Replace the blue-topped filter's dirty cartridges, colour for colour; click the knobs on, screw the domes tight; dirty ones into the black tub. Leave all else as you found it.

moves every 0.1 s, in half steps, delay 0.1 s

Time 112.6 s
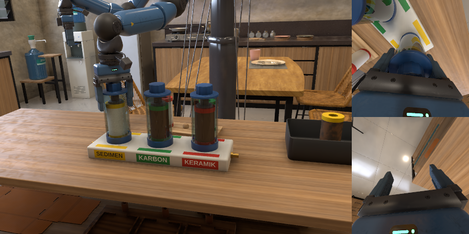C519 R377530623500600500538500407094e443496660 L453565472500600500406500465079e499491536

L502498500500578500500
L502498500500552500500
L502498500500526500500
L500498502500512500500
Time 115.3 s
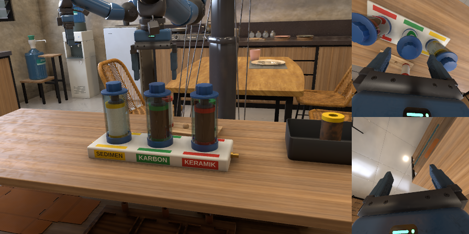C519 R377530623500600500538500407094e443496660 L485542462500600500400500509094e515497536

hold
hold
L500524500
L500552500
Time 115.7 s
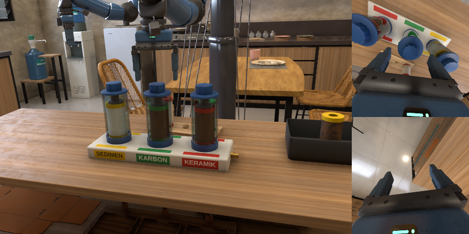C519 R377530623500600500538500407094e443496660 L486543462500600500400500509094e515497536

L500576500500498500500
L500586500
L500572500
L500548500
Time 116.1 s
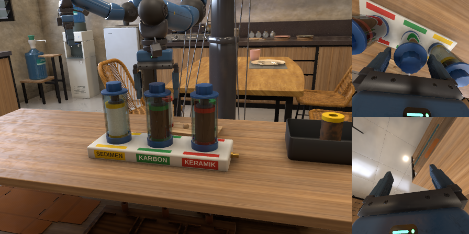C519 R377530623500600500538500407094e443496660 L486558462500600500400500509094e515498536

L500522500
hold
L500498502
hold
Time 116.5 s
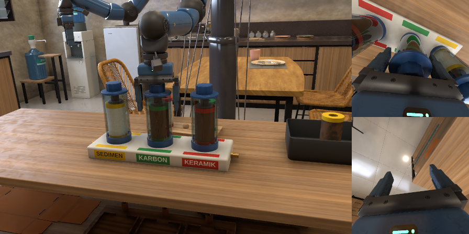C519 R377530623500600500538500407094e443496660 L486565462500600500400500509094e515498536

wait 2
L500500500500500500460
L500498500500500500460
L500498500500500500460
L500498500500500500460
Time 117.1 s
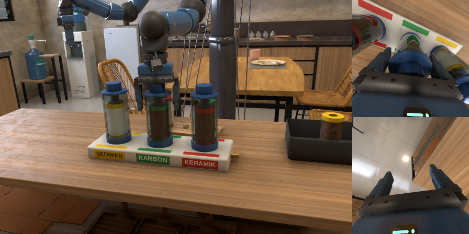C519 R377530623500600500538500407094e443496660 L486565462500600500400500509089e515498536

L500500500500500500490
L500500500500500500490
L500500500500476500490
L500500500500432500500
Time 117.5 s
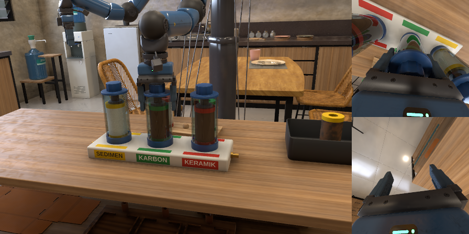C519 R377530623500600500538500407094e443496660 L486565462500600500400500507079e515498536

L500500500500400500500
L500498500500390500500
L500498500500390500500
L500498500500392500500
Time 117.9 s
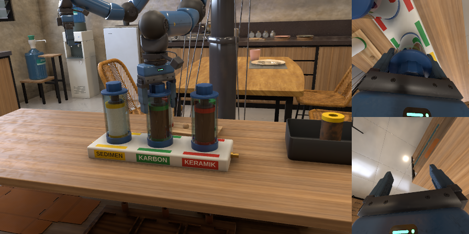C519 R377530623500600500538500407094e443496660 L486564462500600500421500438079e515498536

L500498500500392500500
L500498500500390500500
L500498500500390500500
L500498500500392500500
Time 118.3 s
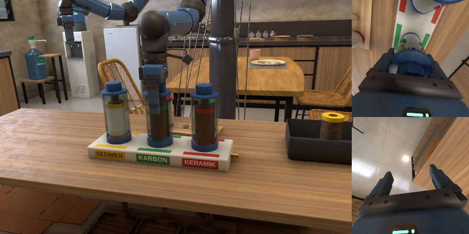C519 R377530623500600500538500407094e443496660 L486564462500600500492500400079e515498536

L500498502500392500500
L500498502500392500500
L500498502500392500500
L500498502500390500500
